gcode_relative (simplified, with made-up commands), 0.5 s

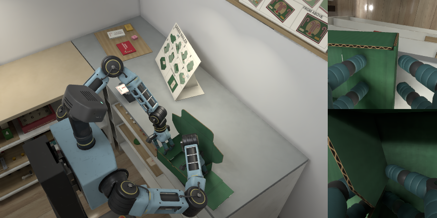R 484 -159 18, 4 -30 -95, -11 95 -30, 0, tips 18 -5 131, 19 11 129, -19 6 130, -19 -9 131. L 421 40 69, 2 -17 -98, -12 98 -18, 34, tips 18 25 131, 19 -25 131, -19 -25 131, -19 25 131. Base. Camera -97 -772 1394, 37 57 -73, 83 -56 -2

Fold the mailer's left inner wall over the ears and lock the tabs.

T1 G91 G1 X-0.1 Y0.3 Z0.1
T2 G91 G1 X-0.3 Y1.5 Z-21.1 A2.0 B0.6 C0.1 S33.8
